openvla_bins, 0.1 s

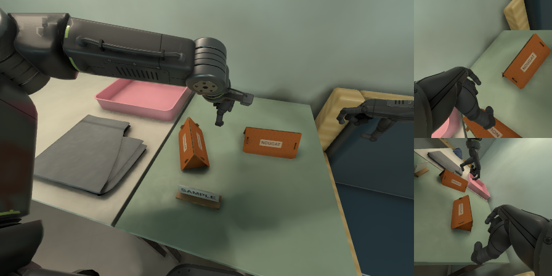R 370 -19 422, -20 54 82, -74 -63 24, 28, tips 13 11 91, 13 68 92, 5 37 63, -9 34 55, -18 33 50. L 53 -57 460, 1 69 72, -42 66 -62, 35, tips 13 -7 93, 13 -72 94, 5 -37 62, -8 -34 55, -18 -33 49. Base. Camera 434, 0 -69 -72

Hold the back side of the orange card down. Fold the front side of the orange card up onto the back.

done
